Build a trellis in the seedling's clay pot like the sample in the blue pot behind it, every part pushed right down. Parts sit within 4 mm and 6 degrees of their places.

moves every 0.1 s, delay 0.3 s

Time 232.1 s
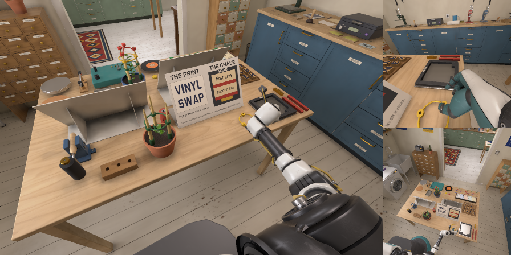C549 R590651407483577561596500528024t515520625i515574626m507543574r490540566l479539560e580615289 E473547

hold
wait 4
R500509500t500504499i500496499
R500519501499501500500t501509498i501492498m500500498r500500498l500500498
R499526502t500503500i500497500m499500500r500501500l501500500
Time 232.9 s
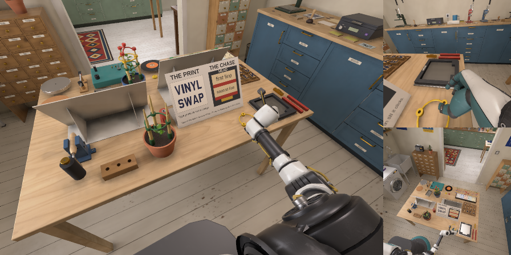C549 R590652407483577562596500528024t515520625i515574626m507543574r490540566l479539560e580615289 E473547

R498524503t500505500i500496500m500500499r500500499l501500499
R498522502t499497501i499503501m500501502r500500501l500500501
R498517502i500502500
R499508500t500497500
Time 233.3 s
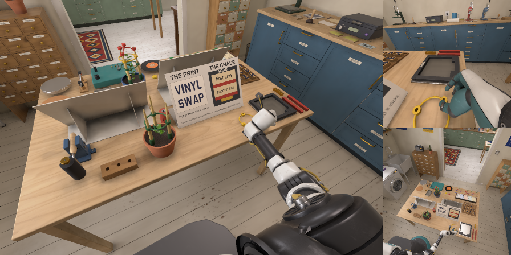C549 R590661408483578561596500527015t515526624i516568625m506543573r490540565l479539559e574617291 E473547

R499502499
hold
hold
Rt499500500
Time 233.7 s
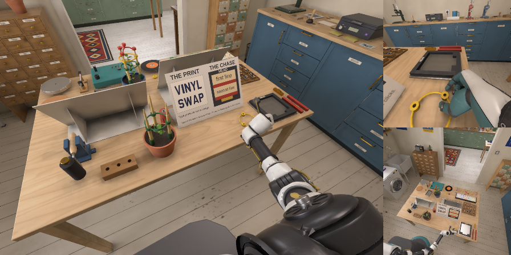C549 R590666409483577561596500527019t516523624i516570625m506544575r490540566l478539560e571618292 E473547

Rt499505500i499497500
hold
Ri500496500
Rt499504500i500496500
Rt499504500i500496500
Rt499504500i500496500
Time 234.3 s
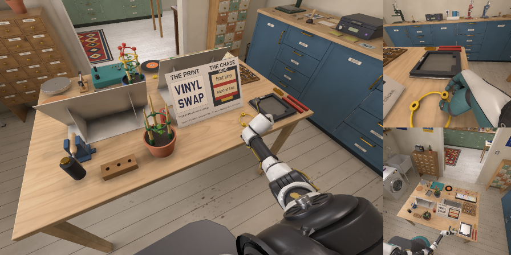C549 R590666409483577561596500527014t516527624i515568625m506544575r490540566l478539560e571618292 E473547

Rt499505500i500496500
Rt499502499i500498499
Rt500506498i501494498m500500498r500500499l501500498
Rt500507498i501493498m500500497r500500497
Rt499504499i500497500m500500497l501500497
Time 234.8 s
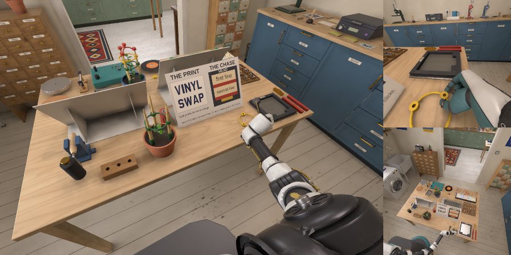C549 R590666409483577561596500527009t516530624i515564625m506544574r490540566l479539559e571618292 E473547

Rm500500497r500500497
Rm500500497l500500498
Rm500500497r500501498l500501498
hold
R499497499
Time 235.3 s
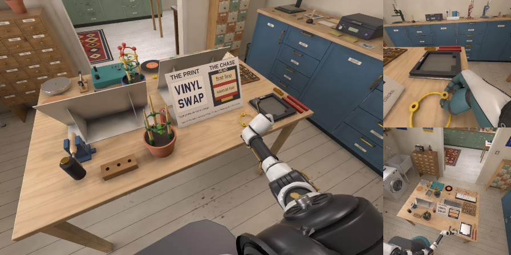C549 R590666409483577561596500527009t516530624i515564626m507544570r490540562l479539556e571618292 E473547

R499489499
R500480499
R500471500
R500467499
R499457499t502503499
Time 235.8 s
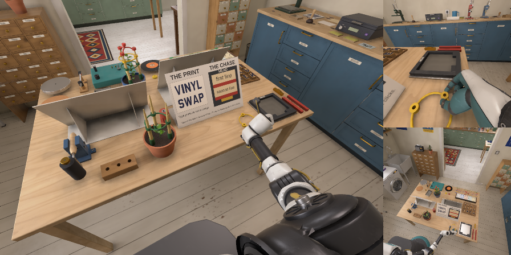C549 R590664409483578561596500527009t515530624i515564626m507544568r490541561l479540555e572618292 E473547

R499449499
R499443499
R500440499t501505499i501495498
R500437500
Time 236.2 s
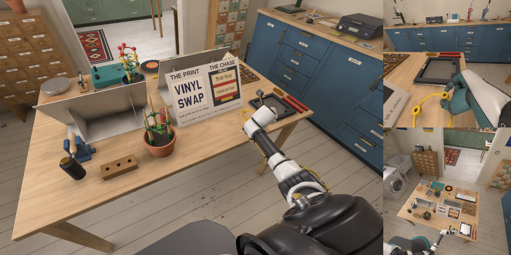C549 R590650409483577561596500527009t515530624i515564626m507544568r490541561l479540555e580614291 E473547

R499438499
R499437499
R499436499
R500437499
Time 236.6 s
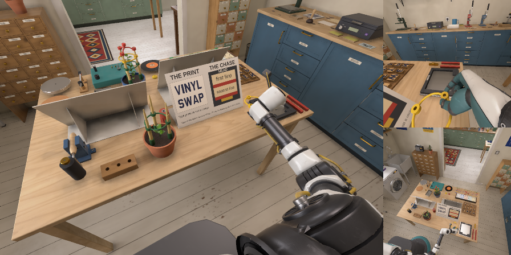C549 R590627409483577561596500527009t516530624i515563625m507544568r490541561l479540555e589604294 E473547

R499438499
R499437499500499500500
R497438499
R493438498500497500500
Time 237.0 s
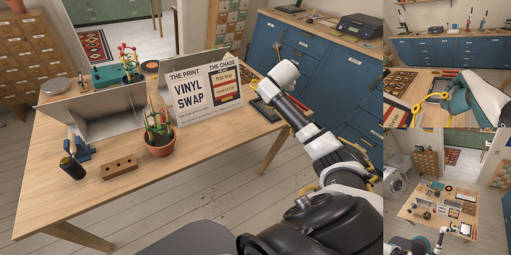C549 R590603409483577561596500527009t516530624i515563625m507544568r490541561l479540555e594592299 E473547

R487441496500494501500
R479443494500489500500
R472448492500486500500
R466458491500483500500
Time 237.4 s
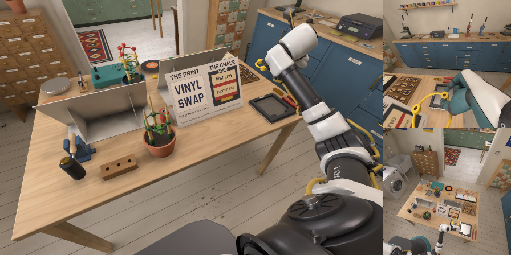C549 R589578408481577560596500530009t516530624i515563625m507544568r490541561l479540555e590586307 E473547

R462467490501481500500
R461477490501480500500
R461484490500480500500
R460490490500480500500
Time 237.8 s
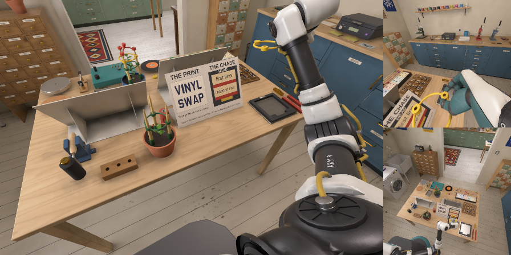C549 R577560405469578555588500548009t516530624i515563625m507544568r490541561l479540555e585582314 E473547

R460494490500480500500
R459498490500480501500
R460500490500480501500
R459501490500480501500
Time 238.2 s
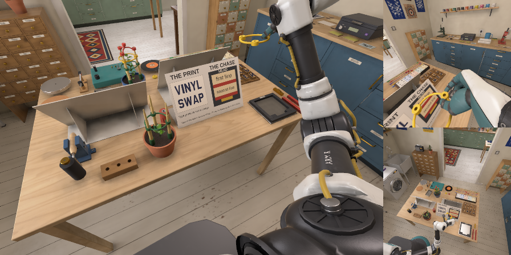C549 R561554401456577545571500570009t516530624i515563625m507544568r490541561l479540555e583582315 E473547

R460502490500480500500t501507499m500500499r500501499
R459502490500480500500t501506499l500500499
R459503491500480500500t501505499i500496499
R459503491500480500500
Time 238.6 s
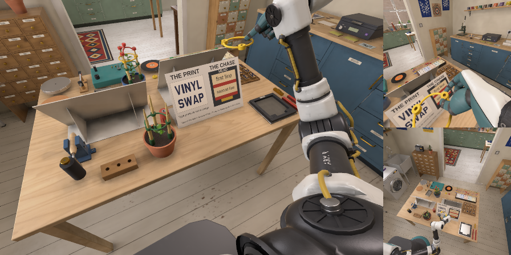C549 R545555397445577531549500587009t516530624i515563625m507544568r490541561l479540555e581583316 E473547

R459503491500480500500
R459503490500480500500
R459502490500480501500
R459503490500479501500
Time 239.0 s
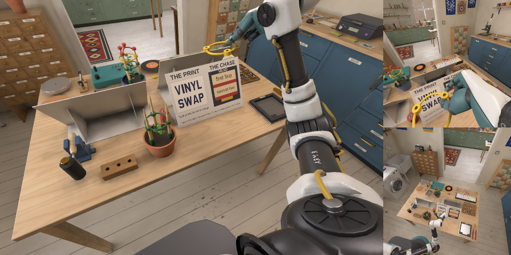C549 R528557393439578515523500597008t516530624i515564625m507544567r490542560l479540554e572587319 E473547

R458503490501480500500
R459503490501480500500
R458502490500480500500
R458503490500480500500
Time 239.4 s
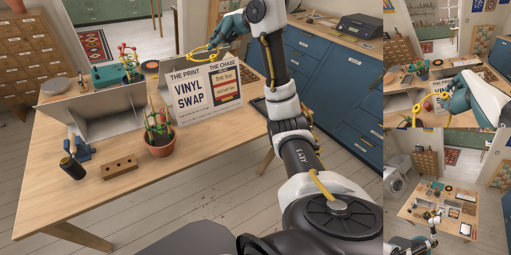C549 R512559389436577497495500600008t516530624i515564625m507544567r490542560l479540554e561589323 E473547

R458503489500480500500
R459503490500481500500
R458503490500480500500
R458503490500480501500
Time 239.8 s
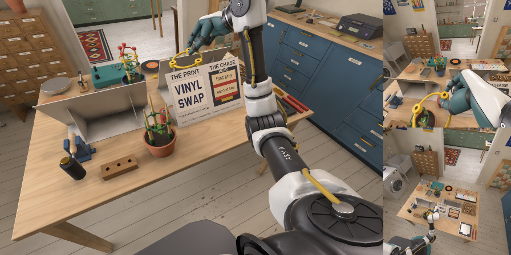C549 R496561384440577480468500595008t516530624i515564625m507544567r490542560l479540554e546589326 E473547

R458505489500480501500
R458511489500481500500
R459519489501481500500
R466533491501484500500
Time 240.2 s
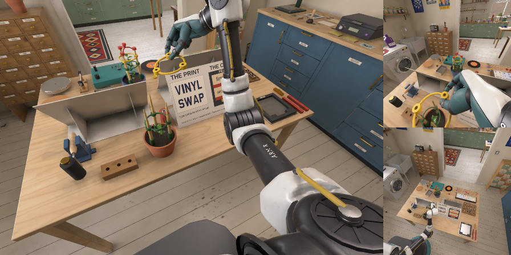C549 R480563380447577464443500582008t516530624i515564625m507544567r490542560l479540554e531587327 E473547

R475542493500489500500
R487544496500494500500
R495538498
R500529499
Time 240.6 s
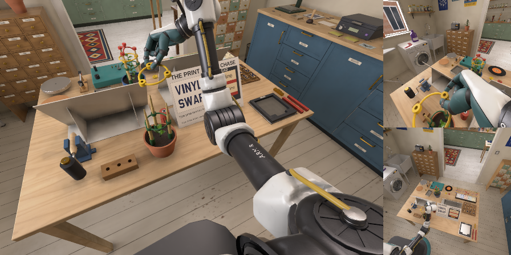C549 R465574377458577452425499566008t516530624i515564625m507544567r490542560l479540554e521589324 E473547

R500520498
R499509498
R499502498
hold
